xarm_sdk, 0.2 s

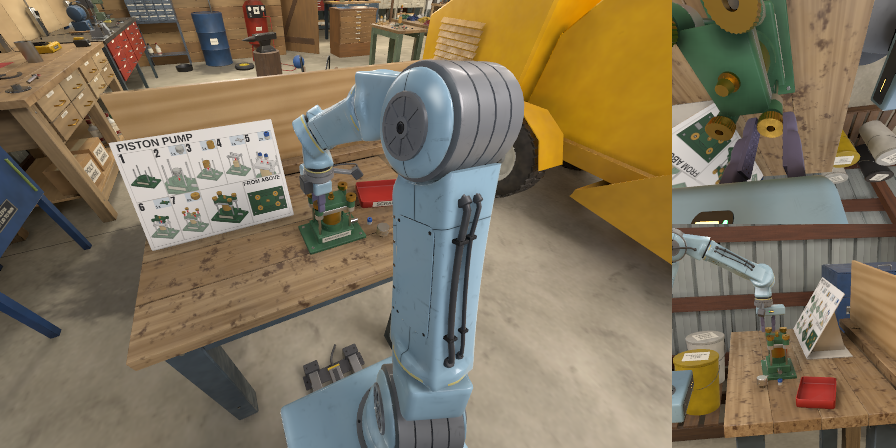R 501 -4 154, 0 0 -100, -100 -7 0, 27. Base. Camera 16 153 573, 67 -28 -69, -38 -92 0
arm.set_servo_cartesian([500.9, -3.8, 154.1, -179.9, -0.2, -86.0])
arm.set_gripper_position(315)
base.move(0.0, 0.0, 0.0)

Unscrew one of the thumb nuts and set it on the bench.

arm.set_servo_cartesian([502.7, -10.0, 155.1, -179.9, -0.2, -61.0])
arm.set_gripper_position(209)
base.move(0.2, 0.0, 0.0)
